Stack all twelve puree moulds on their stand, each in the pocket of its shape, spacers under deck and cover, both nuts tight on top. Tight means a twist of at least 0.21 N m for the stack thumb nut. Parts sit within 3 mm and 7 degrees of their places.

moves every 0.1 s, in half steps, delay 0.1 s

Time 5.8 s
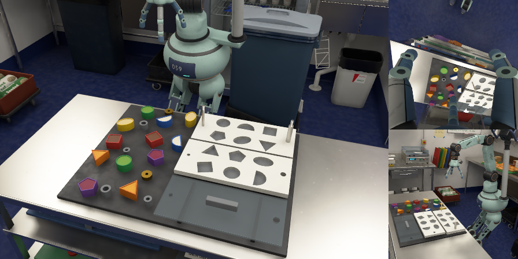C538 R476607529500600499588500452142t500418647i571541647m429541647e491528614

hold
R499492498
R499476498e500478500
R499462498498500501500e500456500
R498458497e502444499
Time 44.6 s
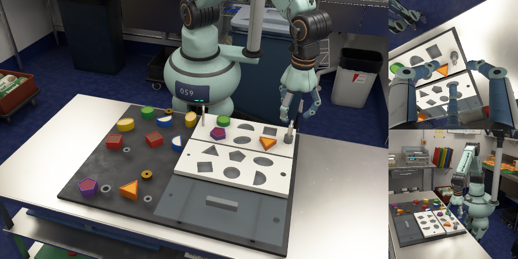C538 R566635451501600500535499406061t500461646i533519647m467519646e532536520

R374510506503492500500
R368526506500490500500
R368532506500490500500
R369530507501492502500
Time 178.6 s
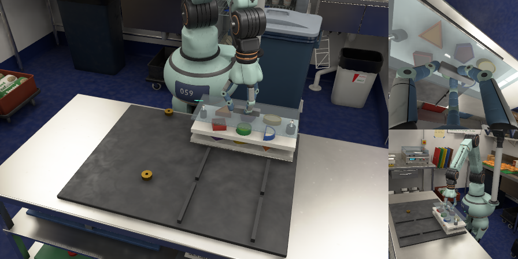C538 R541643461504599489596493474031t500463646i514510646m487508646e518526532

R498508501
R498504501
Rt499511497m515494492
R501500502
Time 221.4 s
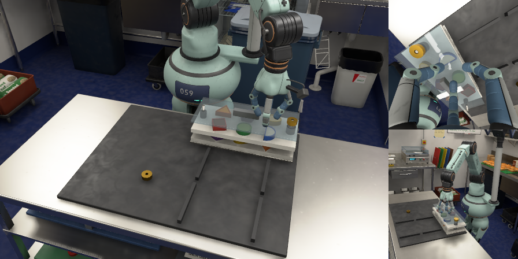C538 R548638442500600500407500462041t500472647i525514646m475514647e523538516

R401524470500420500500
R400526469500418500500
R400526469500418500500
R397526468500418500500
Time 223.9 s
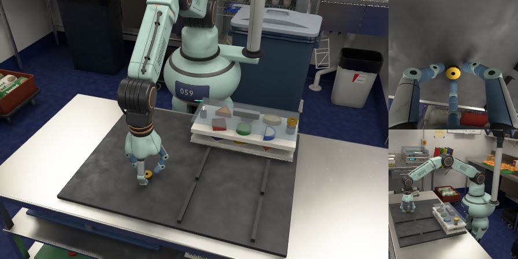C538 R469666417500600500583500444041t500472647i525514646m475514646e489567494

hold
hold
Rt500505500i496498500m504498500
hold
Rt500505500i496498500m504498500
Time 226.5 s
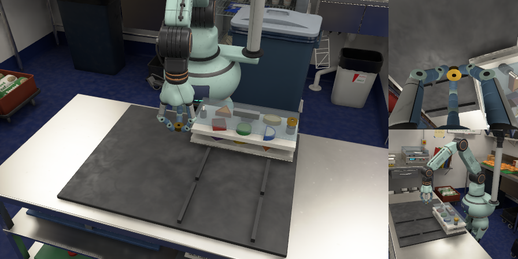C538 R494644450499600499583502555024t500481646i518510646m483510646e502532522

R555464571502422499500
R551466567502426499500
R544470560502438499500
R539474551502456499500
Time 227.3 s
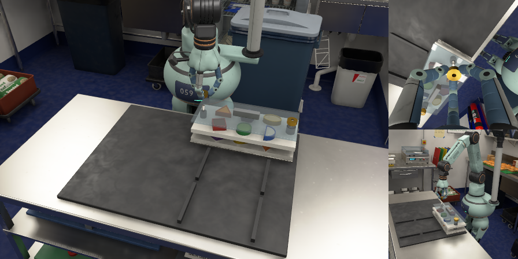C538 R510634471499600499529501596024t500481646i518510646m483510646e508521542

hold
Rt500510496i487493494m513491493
hold
hold
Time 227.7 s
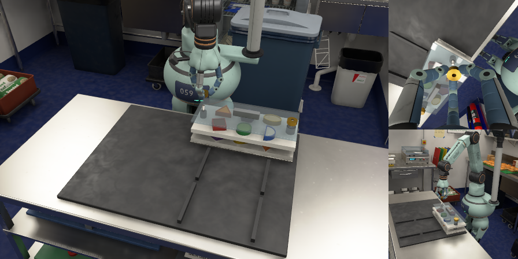C538 R510634471499600499529501596024t500481646i517510646m482510646e508521542

R500506497500490500500
R502512496502480499500
R502522496502478499500
R500528497500484500500
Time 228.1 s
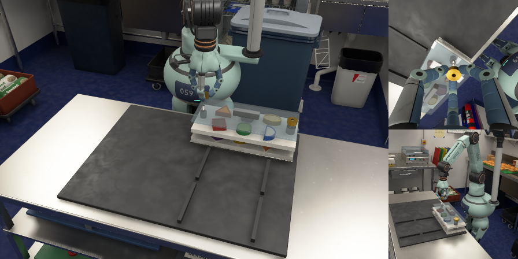C538 R510636470500600500518500598024t500481646i517510646m482509646e508522540

R499526498500490500500
R500518500
R500512500
R500510500
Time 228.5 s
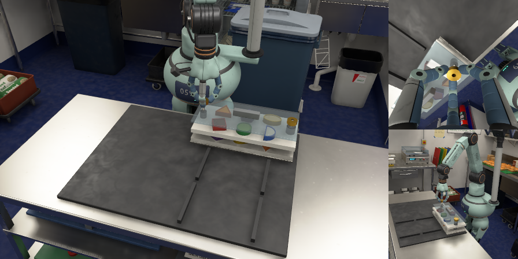C538 R510641470500600500513500599024t500481646i517510646m482509646e508523537

R500510500
R500510500i488492494m514493492
R500512500
R500512500
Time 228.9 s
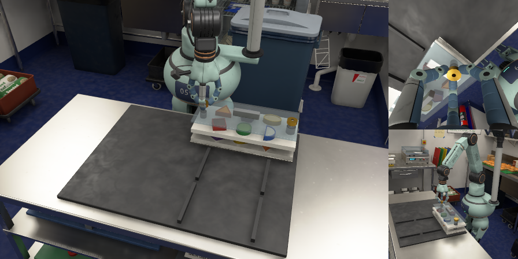C538 R510643470500600500514500599023t500481646i518510646m483510646e508524536

hold
hold
R500502500500512500500
R500502500500530500500
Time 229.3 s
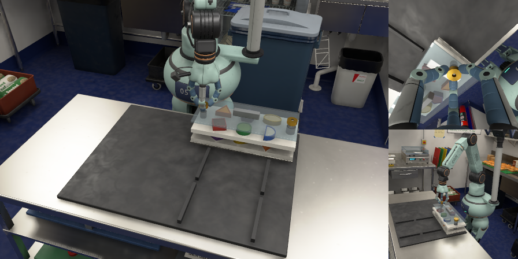C538 R510644470500600500517500599023t500481646i518510646m483511646e508524535

R500502500500562500500
R500500500500592500500i486494494m512490494
R500500500500608500500
R501500502501610502500
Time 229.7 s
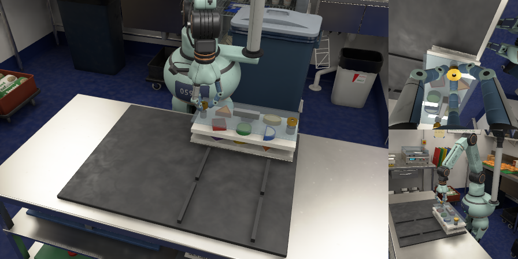C538 R510644470500600500570500571023t500481646i518509646m484511646e508524535

R501500502501612502500i485495493
R501500502500612500500
R501500502500610500500
R503500500500610500500
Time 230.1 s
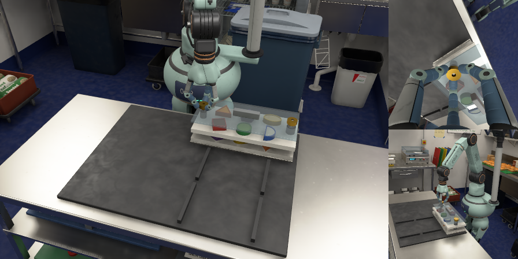C538 R510644470500600500599500486023t500481647i518509646m483510646e508524535

R503500500500610500500
R504498499500610500500
R504498499500612500500i487496494
R503498498498612501500
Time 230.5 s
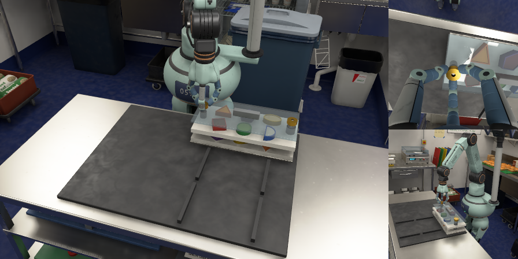C538 R510644471500600500556500417024t500480647i517509646m482509646e508524536

R502498499498610501500
R502498499500612500500
R502498499500612500500
R502498499498610501500
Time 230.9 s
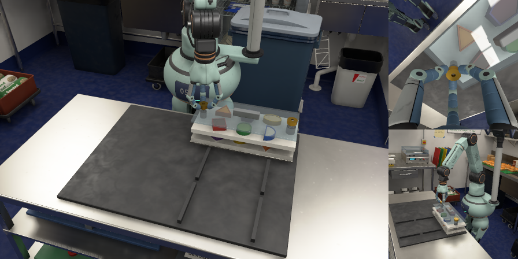C538 R510644471500600500477500403024t500480647i517510646m482509646e508524536

R502498499498610501500
R500498497500610500500
R500498497500610500500
R502498499498612501500
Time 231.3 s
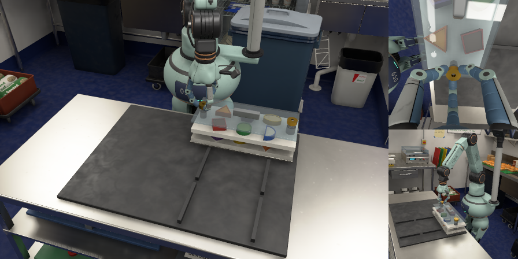C538 R510644470500600500418500443024t500481647i517510646m482509647e508524535

R500498500498610501500
R500500500500610500500
R500500500500610500500
R500498500498610501500i488494494m514491492
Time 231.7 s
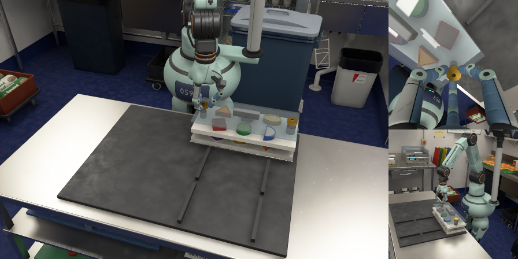C538 R510644470500600500405500531024t500481646i517510646m482510647e508524535

R500498500500612503500
R500498500501610502500
R500498500500610500500
R501498502498604501500
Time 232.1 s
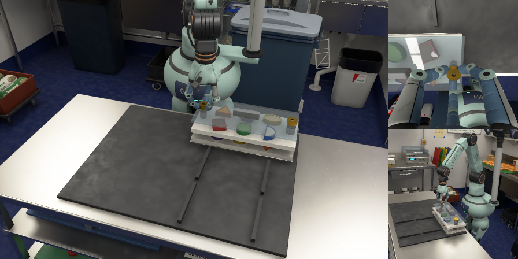C538 R510644470500600500450500587024t500481646i518510646m483510646e508524535

R501498502500564500500
R501498502500522500500
hold
hold
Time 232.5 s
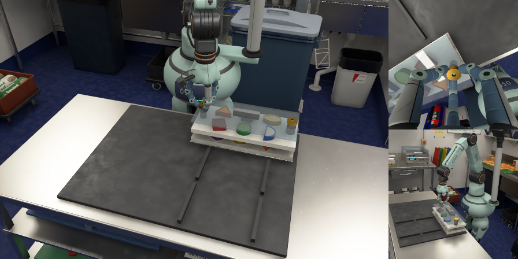C538 R510644470500600500477500597024t500481647i518510646m483510646e508524536

Rt500508497i490496496m509493495
R501500502500494500500t500503499i496499499m503498499
R501500502500476500500t500499500i501501500m499501500
R501498502502454499500t500497500i503501500m497502500
R500500500502424499500
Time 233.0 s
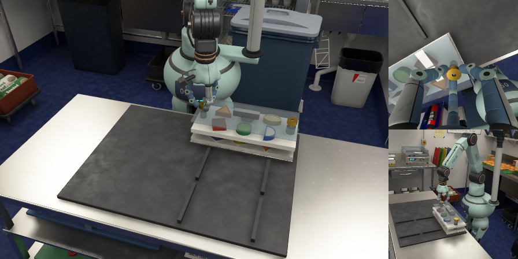C538 R510644470500600500465500594026t500480647i519511647m482510646e508524536

R500500500500400500500
R500500500500390500500
R500500500500386500500
R500500500500386500500t500499500i499500500
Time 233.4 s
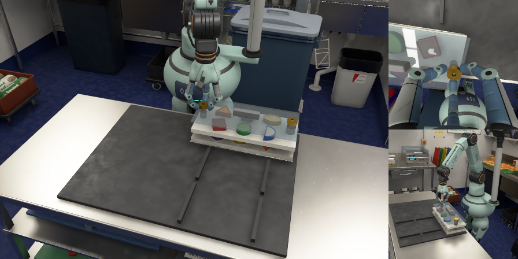C538 R511644470500600500411500546030t500478647i521511646m480512646e508524536

R500500500502384499500
R500500500502386499500t500499500
R500500500500386497500t500499500
R500500500499386498500i500501500
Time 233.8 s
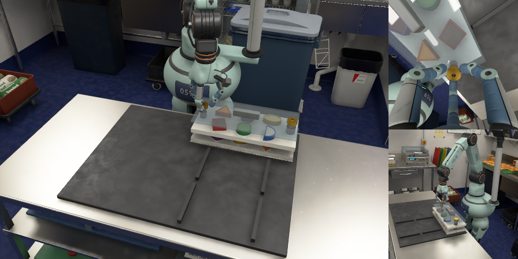C538 R511644470500600500408500462031t500477647i520511646m480512646e508524535

R499500498500386500500
R500500500500386500500
R500500500502386499500
R500500500502386499500
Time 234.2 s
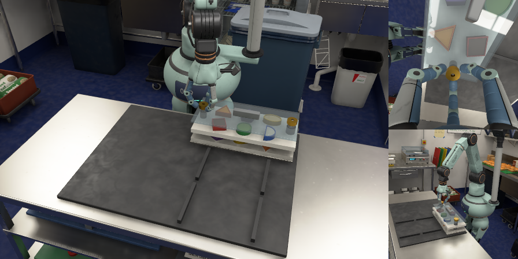C538 R511644470500600500478500402032t500476647i520512646m479512646e508524536

R500500500500386500500
R500500500499386498500
R500500500502386499500
R500500500502386499500
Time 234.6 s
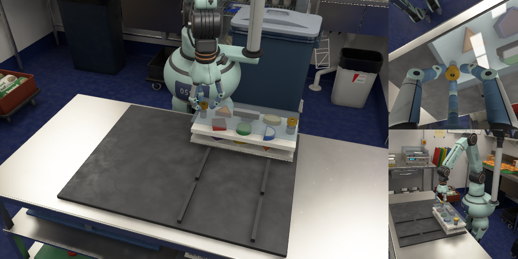C538 R510644470500600500560500420032t500476647i520512646m479512646e508524535

R500500500500388500500
R500500500500388500500
R500500500500386500500
R500500500500386500500
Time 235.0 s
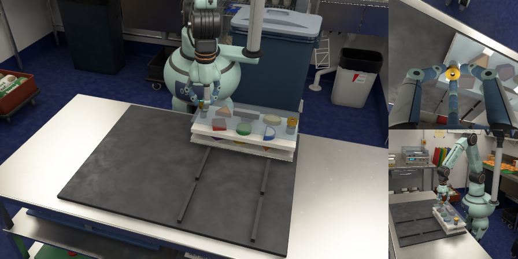C538 R510644470500600500600500492032t500476647i520512646m479512646e508524535

R500500500502384499500
R500500500502384499500
R500500500499388498500
R500500500499386498500
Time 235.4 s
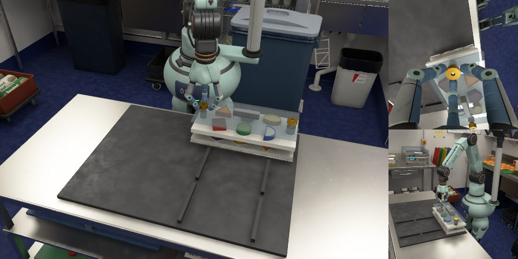C538 R511644470500600500571500570032t500476647i520512646m479512646e508524535

R500500500500396500500
R500500500500434500500
R500500500500476500500
hold
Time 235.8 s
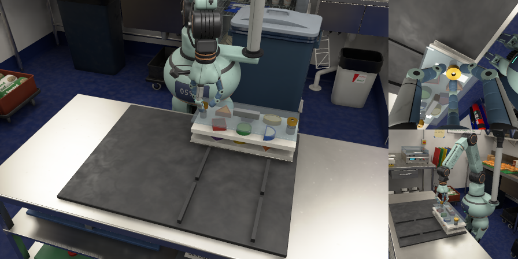C538 R511644470500600500528500596032t500476647i520512646m479512646e508524536

hold
R500500500500502500500t500506500i496497500m504498500
R500500500500506500500
R500500500500524500500t500506500m504498500
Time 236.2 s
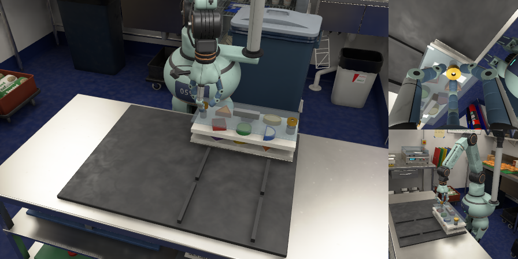C538 R510644470500600500529500596028t500479647i519511647m481511646e508524536

R500500500500546500500t500500499i501500500m504498500
R500500500500576500500t500505498i494497498m504497498
R500500500500600500500t500509496i488494495m509494496
R498500501500612500500t500512495i485493493m510493494
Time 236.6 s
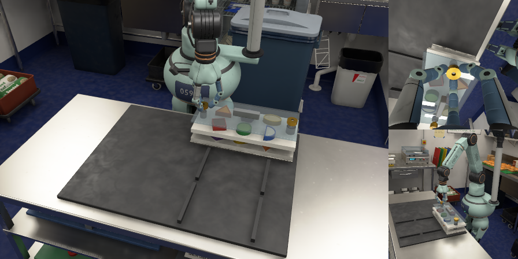C538 R511644470500600500566500575025t500480647i519510647m484510647e508524535

R500500500500614500500t500513494i485493492m511493493
R501500502501616502500
R501500502501614502500t500512495i486492493m512494494
R501500502500616500500
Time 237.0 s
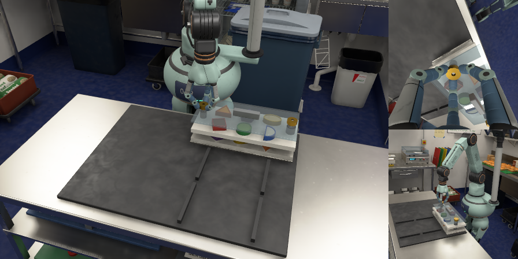C538 R510644470500600500600500499023t500481647i517510646m483509646e508524535

R501500502500614500500
R503500500500614500500
R503500500500614500500
R503500500500614500500
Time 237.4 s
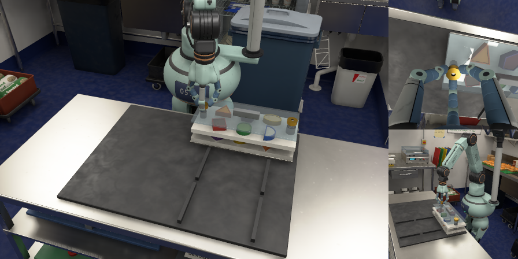C538 R510644470500600500565500424023t500480647i517510646m483509646e508524535

R503500500501614502500
R504500499501616502500
R504500499498614501500
R504500499498614501500i488491494
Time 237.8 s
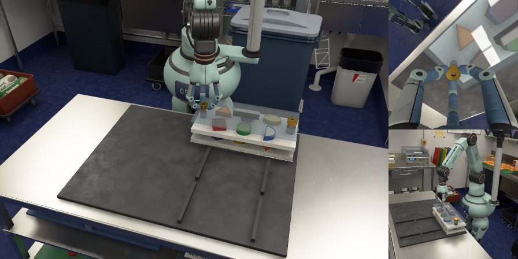C538 R510644471500600500475500403023t500481647i517510646m483509646e508524535

R503500498498614501500
R503500498500612500500
R503500498500614500500
R502500499498614501500
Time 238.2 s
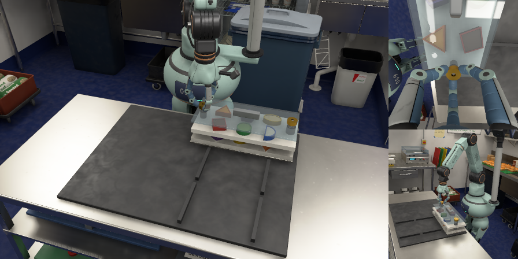C538 R510644471500600500416500446023t500481647i517511646m483509646e508524535

R502500499498614501500
R500500497498616501500
R500500497500614500500i487490493m513494493
R500500497500612500500
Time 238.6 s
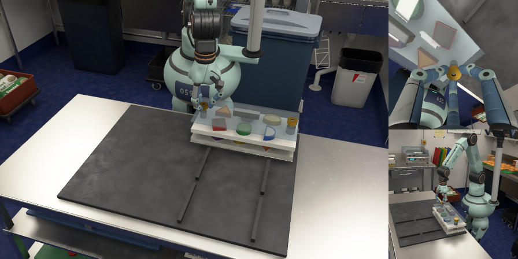C538 R510644471500600500404500528023t500481647i517511647m483510646e508524535

R500500497500614500500
R500500497500616503500
R499500498501606502500
R500500500500566500500
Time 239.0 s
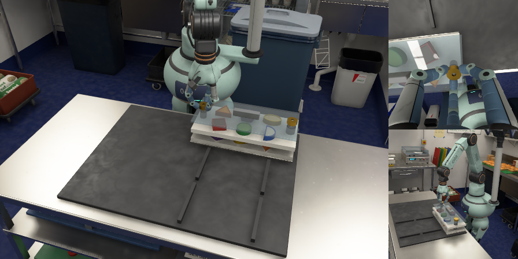C538 R511644470500600500458500591023t500481647i518510647m484510646e508524535

R500500500500524500500
Rt500509496i489491494m510494495
Rt500508497i491493495m508496497
Rt500506498i493494497m506497498
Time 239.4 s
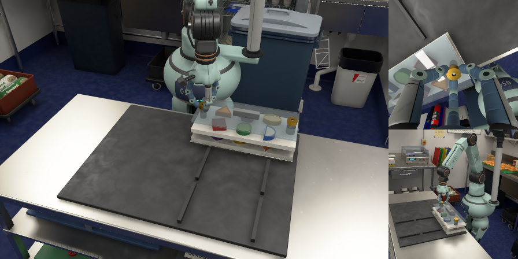C538 R511644470500600500477500597024t500481647i519510647m484510646e508524535

R500500500500498500500t500502499i497498499m502499499
R500500500500494500500t500499500i501500500m499500500
R500500500500478500500t500497500i502501500m497501500
R500500500500454500500t500497500i502501500m498502500
R500500500500424500500
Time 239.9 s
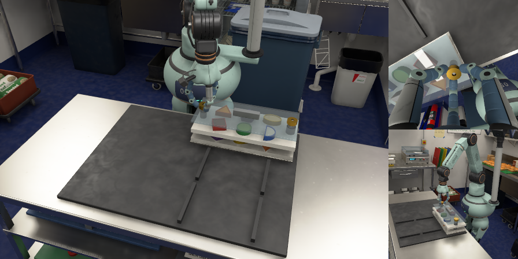C538 R511644470500600500465500594028t500479647i520511647m481511646e508524535

R500500500500400500500
R500500500502388499500m500500499
R500500500500386497500t500499500m500499500
R499500498500386497500m499500500
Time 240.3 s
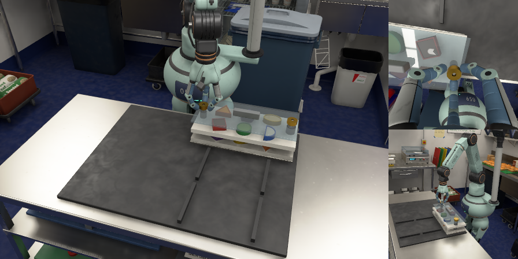C538 R511644470500600500411500545031t500477647i521512647m481512646e508524535

R497500500500386500500
R500500500500386500500
R500500500499386498500
R500500500500386497500
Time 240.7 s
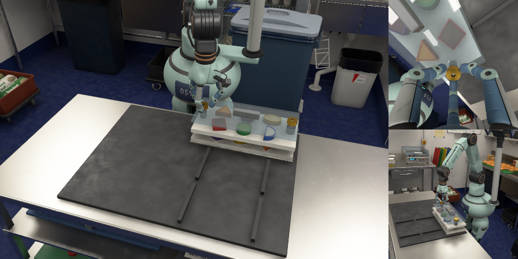C538 R511644470500600500407500462032t500476647i521512647m480512646e508524535

R500500500502386499500
R500500500500388500500
R500500500500386500500
R500500500500386500500
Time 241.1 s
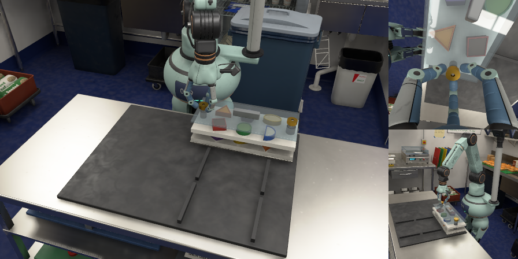C538 R510644470500600500468500405032t500476647i521512647m480512646e508524535

R500500500500386500500
R500500500502386499500
R500500500502388499500m500499500
R500500500500384500500
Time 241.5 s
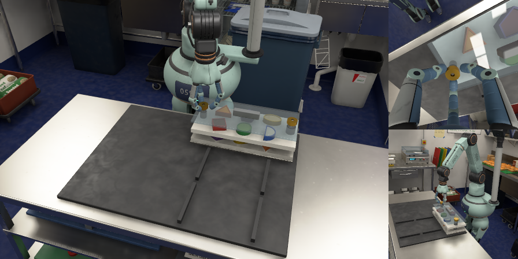C538 R510644470500600500550500414032t500476647i521512647m480512646e508524535

R500500500499386498500
R500500500502386499500
R500500500500386500500
R500500500500386500500
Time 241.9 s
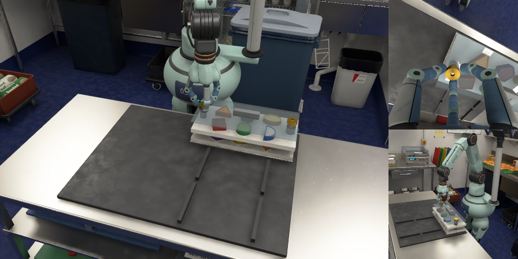C538 R510644470500600500600500492032t500476647i521512647m480512646e508524535

R500500500500386500500
R500500500502388499500
R500500500502386499500
R500500500499386498500
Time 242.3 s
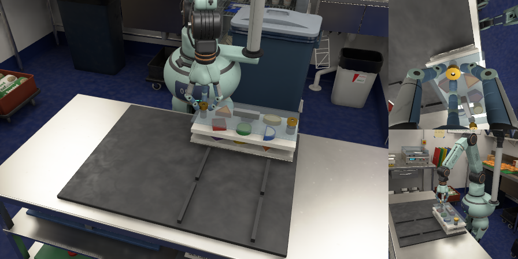C538 R510644470500600501579500562032t500476647i521512647m480512646e508524535

R500500500499392498500
R500500500500432500500
hold
hold
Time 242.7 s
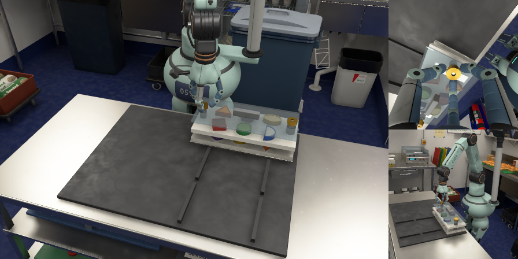C538 R510644470500600500528500596032t500476647i521512647m480512646e508524535

R500500500500500500500
hold
Rt500506499i494497499m504498500
hold
R500500500500506500500t500506500
R500500500500524500500t500501500i498499499m501500500
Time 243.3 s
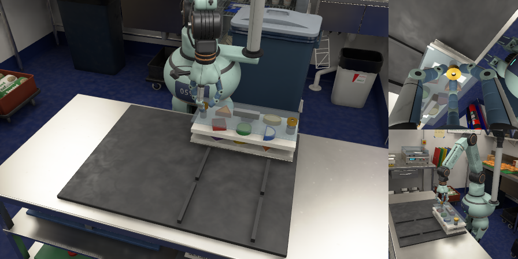C538 R510644470500600500530500596026t500480647i519511647m482511647e508524535

R500500500500546500500t500504498i493496497m506497498
R500500500500576500500t500508496i487493494m510493495
R500500500500600500500t500511495i484492492m513491493
R500500500500610500500t500510495i486494493m511492494
